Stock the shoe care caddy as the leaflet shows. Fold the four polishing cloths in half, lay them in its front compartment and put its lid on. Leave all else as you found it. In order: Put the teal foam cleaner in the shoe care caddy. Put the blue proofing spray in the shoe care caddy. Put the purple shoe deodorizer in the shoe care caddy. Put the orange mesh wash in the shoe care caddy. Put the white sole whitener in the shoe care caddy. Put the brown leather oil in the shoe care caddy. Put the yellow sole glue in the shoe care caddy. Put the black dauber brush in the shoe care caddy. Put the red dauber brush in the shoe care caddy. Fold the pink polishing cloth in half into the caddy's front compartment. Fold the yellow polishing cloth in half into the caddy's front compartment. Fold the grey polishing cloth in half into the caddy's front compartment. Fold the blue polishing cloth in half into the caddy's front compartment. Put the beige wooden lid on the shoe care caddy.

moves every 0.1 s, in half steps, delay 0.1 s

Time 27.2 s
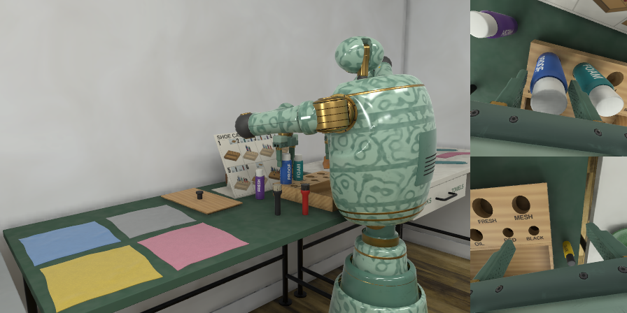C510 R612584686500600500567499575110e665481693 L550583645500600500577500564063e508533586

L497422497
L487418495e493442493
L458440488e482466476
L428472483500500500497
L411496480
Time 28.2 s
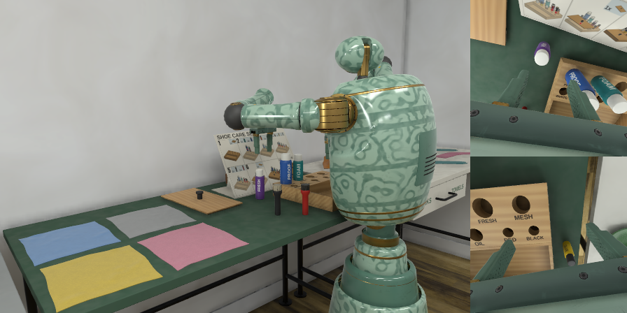C510 R612584686500600500567499575110e665481693 L524570638500600500577500564060e498525572

L493592498e506568492
L500590500e511566495
L501584499e511560495
L500570500e511548495
L501550499e510536496
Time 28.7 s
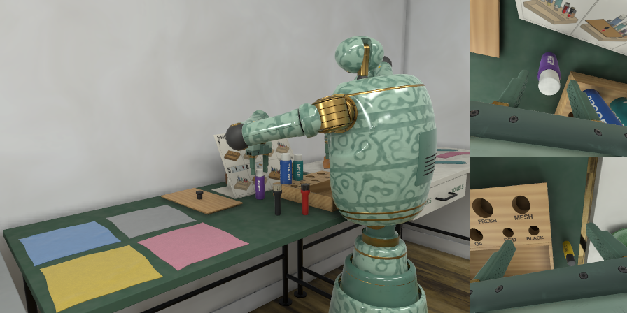C510 R612584686500600500567499575110e665481693 L521594638500600500577500564060e500545569

L500530500
hold
L501502499
L501500499
hold
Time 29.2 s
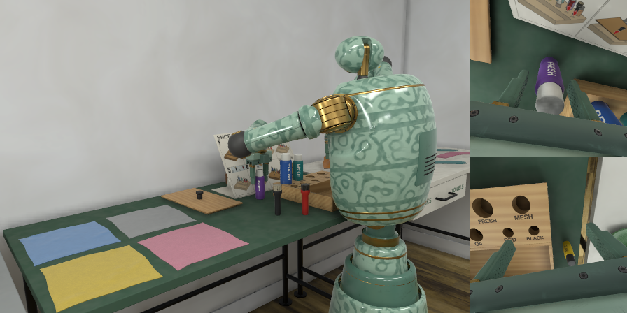C510 R612584686500600500567499575110e665480693 L521600638500600500577500564060e501548568

L500498500500500500495
L500498500
L500498500500500500495
hold
L501500499500500500495
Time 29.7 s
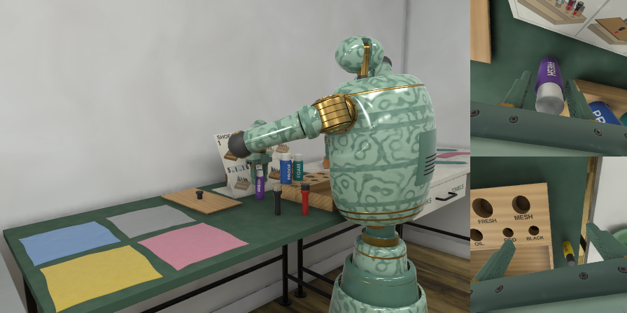C510 R612584686500600500567499575110e665481693 L521600638500600500577500564052e501548568

hold
L501500499500500500495
L500498500
L500498500500500500495
hold
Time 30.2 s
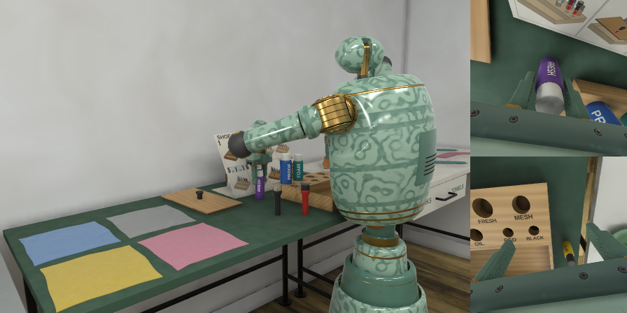C510 R612584686500600500567499575110e665481693 L521600638500600500577500564042e501548568

L501498499500500500495
hold
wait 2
R501498501 L500498500500500500505
R501496507501500501500
R504494518503502503500
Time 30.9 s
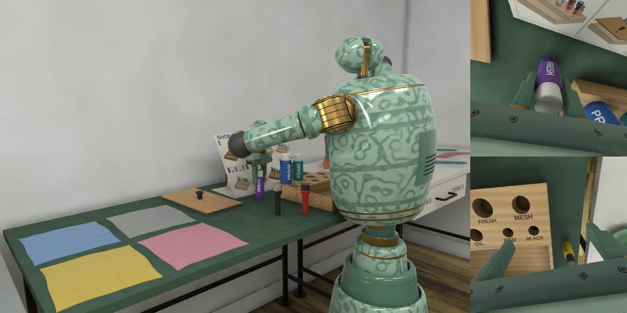C510 R612584686500600500567499575110e665481693 L521600638500600500577500564036e501548568

R506490533504504504500
R509486547506504506500
R513482560505504509500
R518480568505506509500
R525480573505506511500
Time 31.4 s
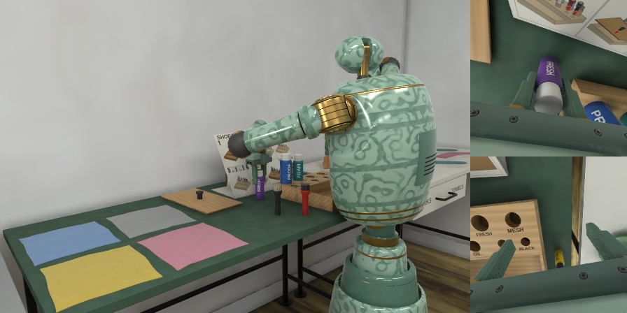C510 R615580700494600505570501572110e677484691 L521600638500600500577500564036e501548568

R531482576505506511500
R535486577504504513500
R538492574503502514500
R535502569500498517500e558560489
R531512562497494517500e552576494
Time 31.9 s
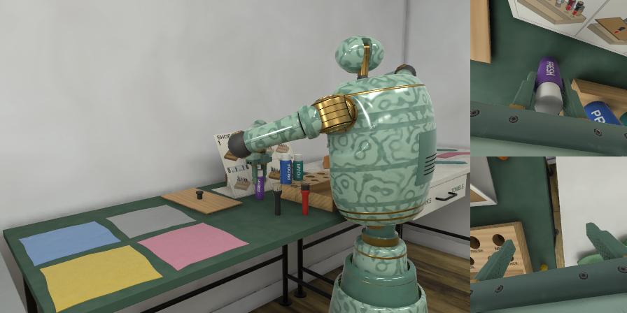C510 R622578718483598507571508570110e691492688 L521600638500600500577500564036e501548568

R523524553497488517500e542586498
R512534544495482518500e524586505
R495540535495478518500e508586512
R477544528497472520500e497588517
R460544519497466520500
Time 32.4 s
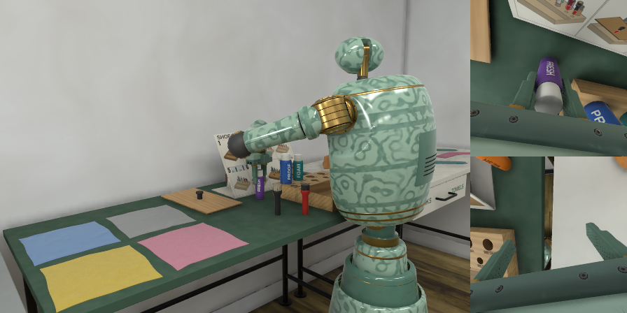C510 R625586730466594498557522579110e699513688 L521600638500600500577500564036e501548568

R442540511498460518500e460580530
R430534508502456517500e450562531
R418522507507454516500e438546534 L499500499
R414512505511452514500e427538537
R414502505512452513500e424522534
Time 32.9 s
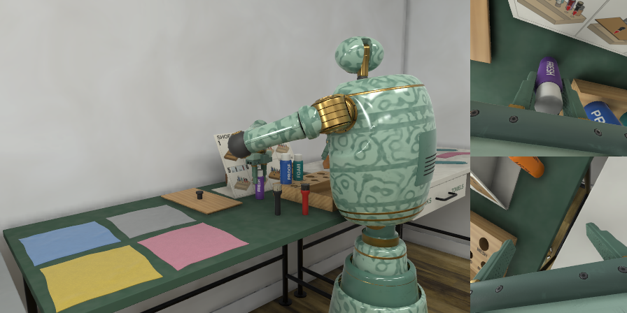C510 R608595732456588482518528594110e688532696 L521600638500600500577500564036e501548568

R416492505515452510500e423506532
R421482507518454507500e424494528
R429476507518456505500e430486522
R436470508518460505500e433480520
R446468510518466505500e445476514
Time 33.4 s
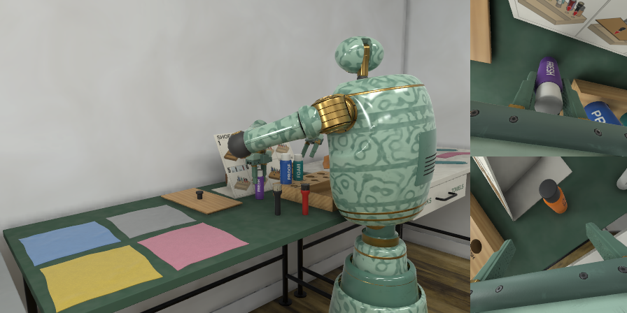C510 R587592734459588475475515596110e668534704 L521600638500600500577500564036e501548568

R454468510517470503500e453474509
R464470509516476502500e456476509
R472474508514480500500e466478505
R481478507511486500500e474482505
R487486504506492500500
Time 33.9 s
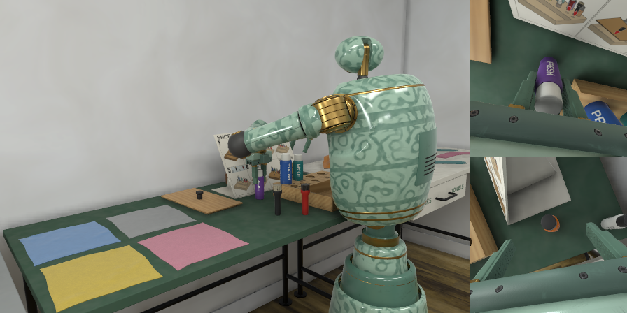C510 R576585737463590478452502588110e655528706 L521600638500600500577500564036e501548568

R494492503
hold
hold
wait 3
R503498497
hold
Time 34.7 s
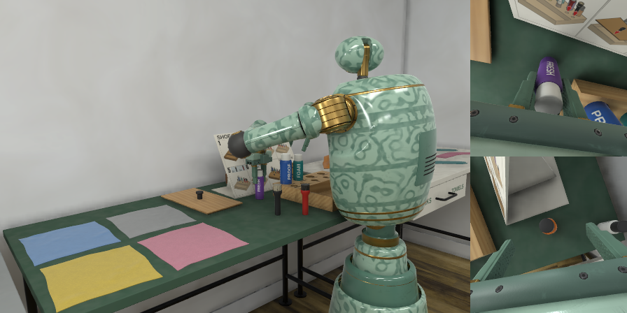C510 R575583738463591479450500587110e653526706 L521600638500600500577500564036e501548568

hold
R500500500500498500492
R499504499
R496510496500500500477
R494522494
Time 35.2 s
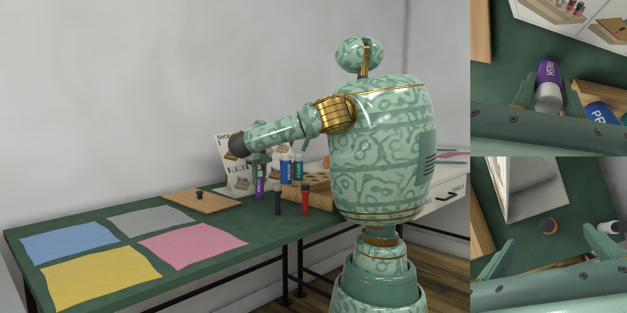C510 R575584737464591478450500586102e653527706 L521600638500600500577500564036e501548568

R492534491503500500483
R489544488
R486548488500500500495
R483548488500500500500
R480548488
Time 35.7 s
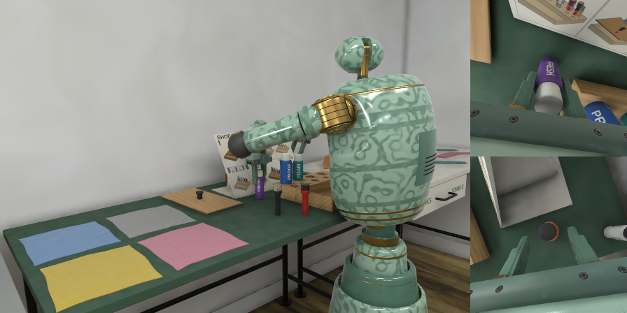C510 R573593735464591479450500586058e651531706 L521600638500600500577500564036e501548568

R483544488
R486536491
R490526493
R493516496
hold
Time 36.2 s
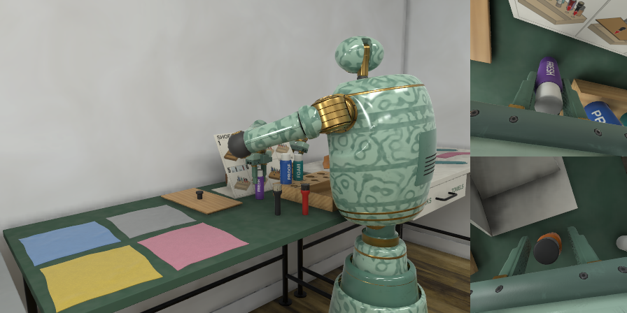C510 R569604733464591479449499586058e647536705 L521600638500600500577500564036e501548568

hold
hold
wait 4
R500498500500500500495
hold
R500498500500500500495
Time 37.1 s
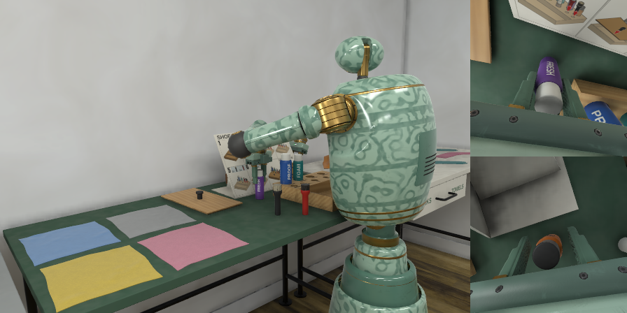C510 R568605733464591479449499586053e646537705 L521600638500600500577500564036e501548568

hold
R501498499500500500495
hold
R501498499500500500495
hold
